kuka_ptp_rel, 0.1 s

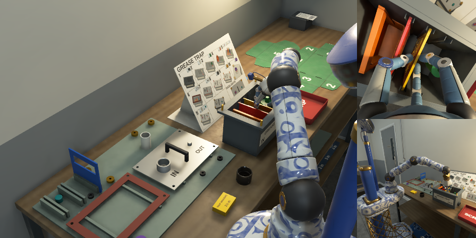R joints 47 53 -28 62 46 68 13, 442 -508 141, 36 5 -93, -5 -100 -7, 15, tips 0 -17 146, 13 7 146, -12 7 145. Torso joints 577. Base. Camera -133 763 1057, 50 -64 -59, -79 -61 -1

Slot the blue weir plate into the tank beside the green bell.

GRIP(18.1)
